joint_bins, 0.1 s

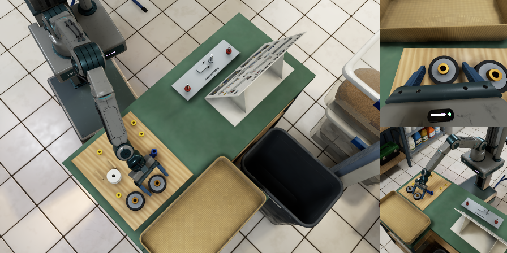R joints -2 56 -10 82 95 21 74, 804 9 31, 66 23 -71, 32 -95 -1, 94. Torso joints 492. Base. Camera 1082 -72 1486, -27 21 -94, 53 84 4

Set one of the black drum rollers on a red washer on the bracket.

128 128 128 128 129 128 127 124 128 128 128 128
